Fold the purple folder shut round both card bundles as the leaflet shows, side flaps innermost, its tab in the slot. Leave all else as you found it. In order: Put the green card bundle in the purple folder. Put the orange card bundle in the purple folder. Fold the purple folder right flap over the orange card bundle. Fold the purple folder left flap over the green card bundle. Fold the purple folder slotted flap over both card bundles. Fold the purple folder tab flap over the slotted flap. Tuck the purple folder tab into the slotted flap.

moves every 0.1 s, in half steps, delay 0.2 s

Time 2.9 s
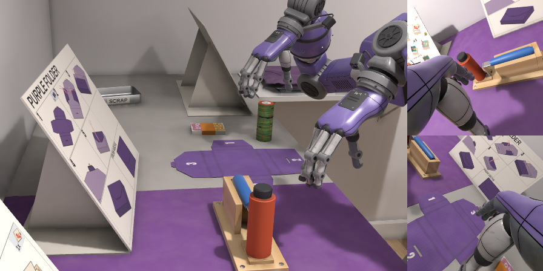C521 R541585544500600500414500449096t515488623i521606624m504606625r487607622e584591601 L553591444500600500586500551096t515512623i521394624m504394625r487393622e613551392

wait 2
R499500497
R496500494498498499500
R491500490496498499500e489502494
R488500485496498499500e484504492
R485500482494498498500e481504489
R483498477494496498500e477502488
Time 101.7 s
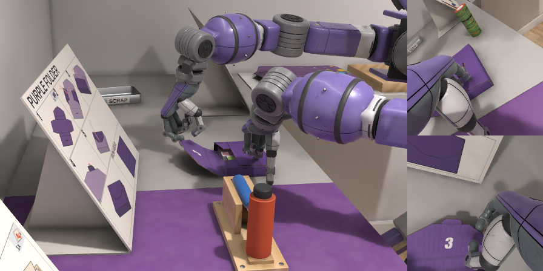C521 R495612534543588482418547533011t517528607i517565608m506544575r490540566e555558580 L533616501500600499512499401074t515513623i515392623m506457574r490460566e593571436

R491490497504488512500e503484503
R474496495505486515500e501494485
R482498498i500501500
Ri499502501 Li500497498
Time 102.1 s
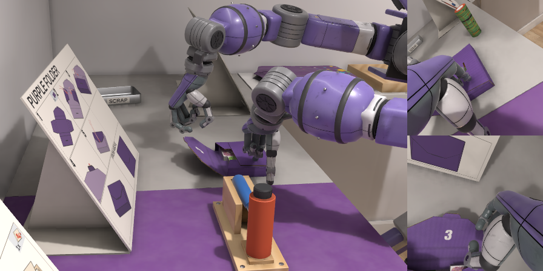C521 R498608534540590485415543530011t517528607i518564607m506543575r490540566e556553585 L533616501500600499512499401073t515513623i514392623m506457574r490460566e593571436

Li500497498
Li500497498
R486506491502494505500t500495500i500506500 Li500497498
R461516473504482514500
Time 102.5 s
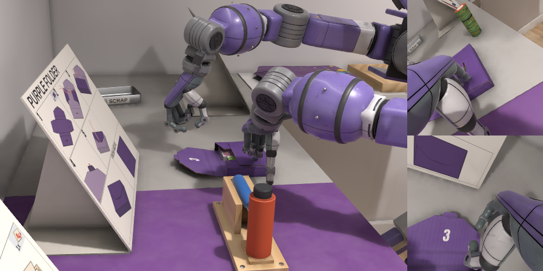C521 R496608534538592488413540528012t517528607i517565608m506544575r490540566e556553584 L533616501500600499512499401073t515513623i514392623m506457574r490460566e593571436

R449530459506474519500i500504500 Li501497498
R452546455505468521500 Li501497498
R469554461504466518500 Li501498498
R486550474501468515500
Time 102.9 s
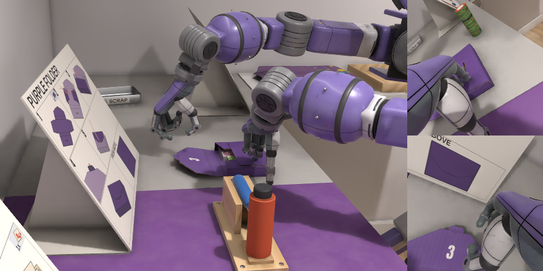C521 R488612528530595495406531517019t517523607i517571608m506544575r490540566e556557574 L533616501500600499512499401073t515513623i515392623m506457574r490460566e593570436

R497538484500468511500
R502526494500468506500
R503514497499476502500
R500506500
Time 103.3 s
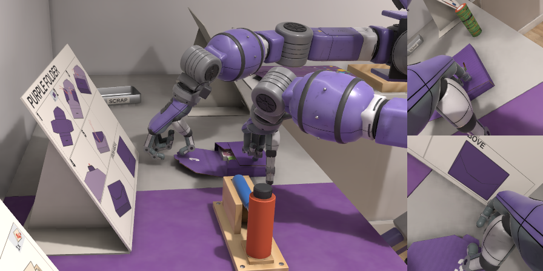C521 R485621523522598503403522494019t517523607i517571608m506544575r490540566e557563571 L532616501500600499512499401073t515513623i515392623m506457574r490460566e593570436

hold
hold
hold
R504502499 L503506499499500510500
R509502499 L504508499500500519500
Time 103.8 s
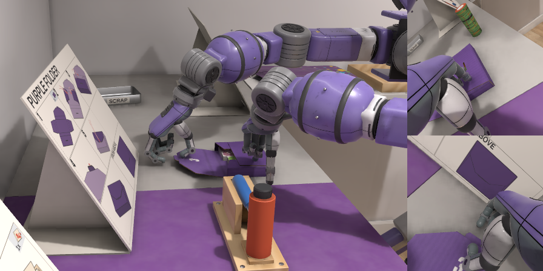C521 R485622523521598504403521486019t517523607i517571608m506544575r490540566e556564574 L532616501500600499512499401073t515513623i515392623m506457574r490460566e593570436

R509500499 L506508500500498523500
R508500501500502500500 L504508499500498523500
L503508499499500515500
hold
